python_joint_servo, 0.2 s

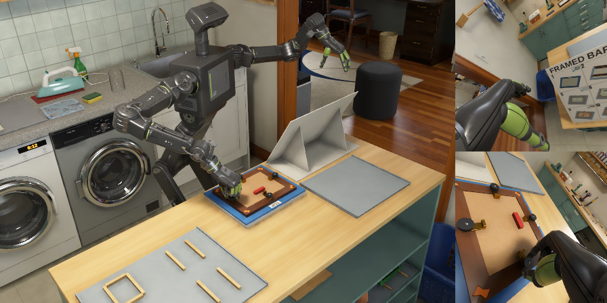R joints 46 94 -68 112 80 -33 5, 403 -420 62, -1 -1 -100, 96 29 -1, 8, tips 15 31 124, 16 64 126, 6 44 71, -10 40 63, -21 40 57. L joints 75 56 -35 101 65 -102 29, 508 338 330, 0 0 -100, -100 0 0, 96, tips 15 12 123, 21 -106 124, 4 -106 125, -13 -107 122, -28 -104 102. Torso joints 462. Base. Camera 1162 -1570 1061, -48 72 -50, 85 52 -6
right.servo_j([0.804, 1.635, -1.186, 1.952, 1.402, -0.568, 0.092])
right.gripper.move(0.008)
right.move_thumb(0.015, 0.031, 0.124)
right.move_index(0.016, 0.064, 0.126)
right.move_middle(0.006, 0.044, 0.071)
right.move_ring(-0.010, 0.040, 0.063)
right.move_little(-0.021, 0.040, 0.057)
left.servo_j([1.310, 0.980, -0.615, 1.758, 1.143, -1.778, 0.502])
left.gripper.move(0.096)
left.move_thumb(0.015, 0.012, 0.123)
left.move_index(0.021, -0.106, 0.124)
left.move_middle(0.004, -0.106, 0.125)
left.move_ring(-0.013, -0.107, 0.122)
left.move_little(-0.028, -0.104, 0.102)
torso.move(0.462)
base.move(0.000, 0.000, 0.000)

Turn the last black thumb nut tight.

right.servo_j([0.798, 1.634, -1.188, 2.040, 1.031, -0.649, 0.648])
right.gripper.move(0.000)
right.move_thumb(0.017, 0.046, 0.119)
right.move_index(0.019, 0.045, 0.120)
right.move_middle(0.006, 0.044, 0.069)
right.move_ring(-0.010, 0.040, 0.061)
right.move_little(-0.020, 0.039, 0.056)
base.move(0.000, 0.000, -0.001)
